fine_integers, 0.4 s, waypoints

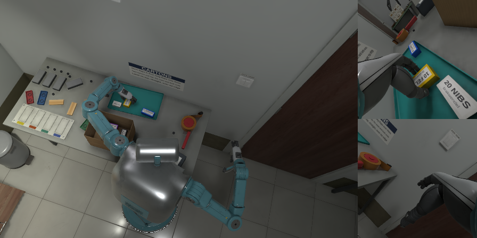R 460 -329 192, 31 14 -94, 85 39 34, 96, tips 15 -12 123, 21 106 124, 4 106 126. L 464 477 31, 7 -1 -100, -20 98 -2, 56, tips 15 -11 124, 21 -83 126, 4 -82 126. Base. Camera -189 -176 1758, 38 14 -91, 51 -86 8
45992,-32950,19162,15785,24603,4345,9600,1523,-1249,12293,2091,10617,12402,430,10638,12550,46429,47700,3055,-3064,30616,-220,5621,1507,-1123,12439,2135,-8252,12552,411,-8234,12550,0,0,0

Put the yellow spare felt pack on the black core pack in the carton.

45990,-32948,19166,15784,24603,4345,9600,1526,-1268,12355,2091,10530,12395,424,10642,12546,46452,47695,2941,-3059,30605,-209,4566,1506,-1723,12439,2135,-7733,12553,411,-7713,12551,-7,-11,-4
